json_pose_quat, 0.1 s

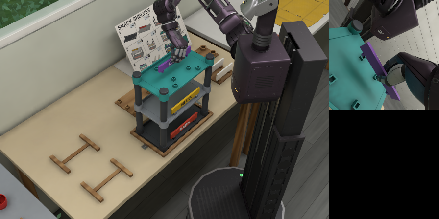R 338 -106 391, 25 19 -95, -74 66 -7, 4, tips 14 30 104, 18 46 106, 3 45 105, -11 42 102, -23 42 92. Base. Camera 553 1151 1405, -10 -70 -71, -99 13 1
{"arm": {"position": [0.338, -0.106, 0.391], "rotation": [0.157, -0.408, 0.899, 0.035], "gripper": 0.004, "thumb": [0.014, 0.030, 0.104], "index": [0.018, 0.046, 0.106], "middle": [0.003, 0.045, 0.105], "ring": [-0.011, 0.042, 0.102], "little": [-0.023, 0.042, 0.092]}, "base": [0.000, 0.000, 0.000]}

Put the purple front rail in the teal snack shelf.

{"arm": {"position": [0.304, -0.082, 0.381], "rotation": [0.158, -0.413, 0.896, 0.038], "gripper": 0.000, "thumb": [0.013, 0.042, 0.100], "index": [0.017, 0.039, 0.103], "middle": [0.004, 0.044, 0.104], "ring": [-0.010, 0.039, 0.101]}}
